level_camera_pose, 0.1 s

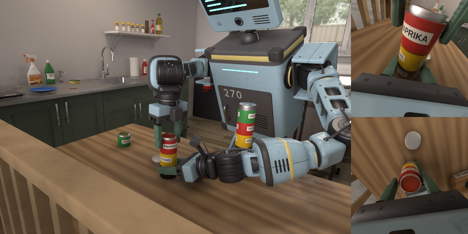R -18 268 647, -1 100 2, 75 -1 66, 63. L -17 353 648, -80 29 52, 55 -1 84, 53. Base. Camera 1236, 1 28 96, 100 -2 0
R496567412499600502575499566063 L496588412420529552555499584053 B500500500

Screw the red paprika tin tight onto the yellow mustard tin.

R495567412499600502537499593063 L496590412421530553555499584041
